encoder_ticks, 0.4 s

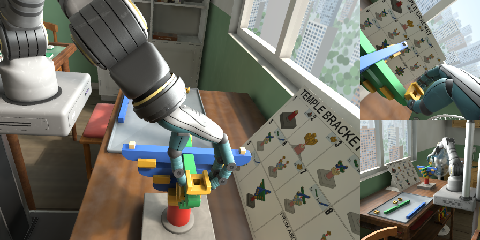R joints 51 39 -5 68 41 47 -79, 464 -428 248, 4 -19 -98, 100 0 4, 28, tips 13 21 104, 20 60 106, 6 61 105. Torso joints 588. Base. Camera 398 -684 493, 11 85 -51, 99 -7 10
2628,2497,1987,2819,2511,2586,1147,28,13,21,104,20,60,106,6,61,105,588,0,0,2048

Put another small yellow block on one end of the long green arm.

2630,2486,1988,2842,2523,2565,1156,13,14,31,102,19,56,105,5,56,103,588,0,0,2048
